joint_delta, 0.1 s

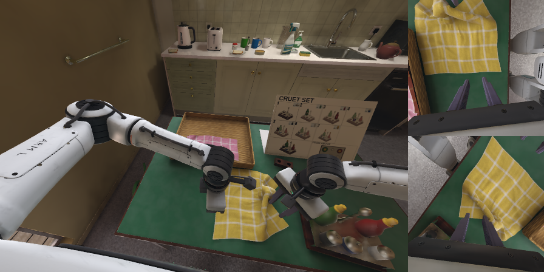R joints 87 56 -114 124 73 -69 -51, 348 -225 63, 1 1 -100, 84 53 1, 38. L joints 80 15 -103 112 75 -80 15, 323 8 75, 1 0 -100, -99 -10 -1, 38. Torso joints 383. Base. Head 9 46. Camera 149 13 594, 69 11 -72, 16 -99 0

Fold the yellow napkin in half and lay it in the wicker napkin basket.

R483529478527460509508500 L472448483514468497576500 T499 B500500500 E500500
